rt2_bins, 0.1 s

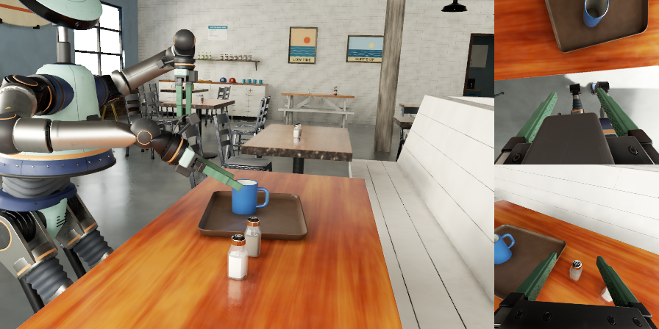R 659 -313 185, 79 37 -49, 42 -91 -1, 80. L 397 105 300, 0 0 -100, 0 -100 0, 80. Camera 882 -1326 439, -18 96 -20, 98 19 3

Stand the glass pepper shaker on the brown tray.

0 128 128 124 128 128 128 32 128 128 128 128 128 128 0
